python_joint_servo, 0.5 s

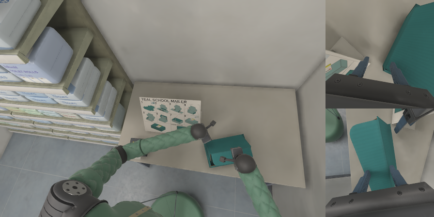R joints 13 41 -38 124 37 -82 -78, 598 -169 200, 29 23 -93, 73 58 38, 55. L joints 20 21 -46 108 21 -89 11, 657 19 130, 29 -12 -95, -61 -79 -9, 60. Torso joints 939. Base. Camera 324 -118 1325, 27 36 -89, 50 -84 -19
right.servo_j([0.234, 0.713, -0.656, 2.163, 0.645, -1.433, -1.368])
right.gripper.move(0.055)
left.servo_j([0.344, 0.372, -0.807, 1.886, 0.363, -1.548, 0.198])
left.gripper.move(0.060)
torso.move(0.939)
base.move(0.000, 0.000, 0.000)

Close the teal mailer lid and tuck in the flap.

right.servo_j([0.229, 0.699, -0.677, 2.127, 0.622, -1.409, -1.375])
left.servo_j([0.458, 0.284, -0.873, 1.607, 0.482, -1.441, -0.053])
